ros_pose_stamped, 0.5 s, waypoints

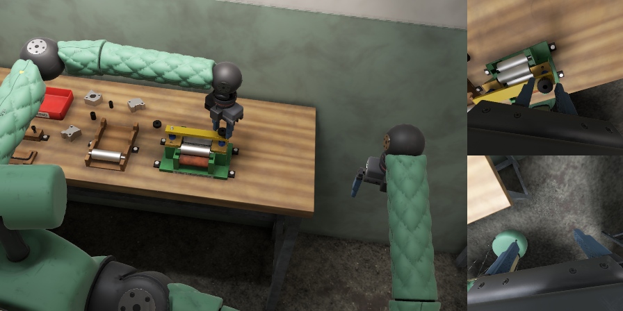R 510 -714 235, 0 0 -100, 0 -100 0, 110. L 696 -253 150, 0 0 -100, -43 -90 0, 40. Base. Camera -305 -482 1228, 64 12 -76, 25 -97 6
right_pose: {position: {x: 0.5100, y: -0.7144, z: 0.2350}, orientation: {x: -1.000, y: 0.000, z: 0.001, w: 0.000}}
right_gripper: {position: 0.1100}
left_pose: {position: {x: 0.6962, y: -0.2533, z: 0.1503}, orientation: {x: -0.975, y: 0.222, z: 0.001, w: 0.001}}
left_gripper: {position: 0.0404}
base: {forward: 0.0000, left: 0.0000, turn_left: 0.000}

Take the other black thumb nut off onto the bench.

right_pose: {position: {x: 0.5102, y: -0.7144, z: 0.2352}, orientation: {x: -1.000, y: 0.000, z: 0.002, w: 0.000}}
left_pose: {position: {x: 0.6964, y: -0.2532, z: 0.1498}, orientation: {x: -0.710, y: 0.704, z: 0.002, w: 0.000}}
